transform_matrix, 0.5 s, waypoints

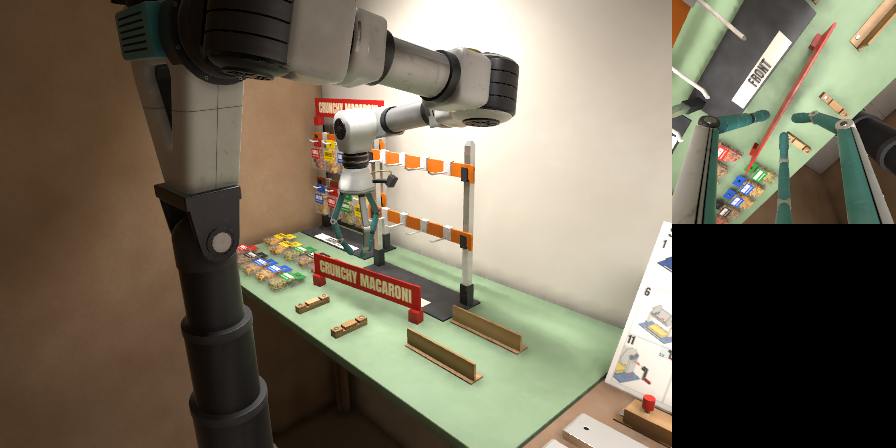R 412 85 137, -1 0 -100, -99 -11 1, 35, tips 0 -31 199, 17 10 200, -17 10 200. Base. Camera -286 -738 572, 58 75 -32, 78 -63 -6
matrix: 0.115 -0.993 -0.008 0.412 -0.993 -0.115 -0.002 0.085 0.001 0.009 -1.000 0.137; gripper: 0.035; thumb: 0.000 -0.031 0.199; index: 0.017 0.010 0.200; middle: -0.017 0.010 0.200
base: 0.000 0.000 0.000

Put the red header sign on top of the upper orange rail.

matrix: 0.121 -0.993 0.006 0.416 -0.993 -0.121 -0.003 0.086 0.004 -0.006 -1.000 0.083; thumb: 0.000 -0.031 0.200
